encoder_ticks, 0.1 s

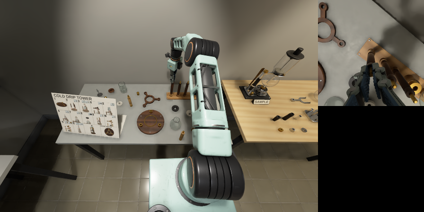R joints 5 67 12 52 -13 62 -44, 699 2 916, 0 0 -100, 77 -64 1, 8. Torso joints 449. Base. Camera -7 132 1575, 58 -2 -82, -4 -100 0
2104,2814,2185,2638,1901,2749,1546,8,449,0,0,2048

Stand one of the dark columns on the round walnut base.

2095,2739,2186,2740,1904,2723,1573,0,449,0,0,2048
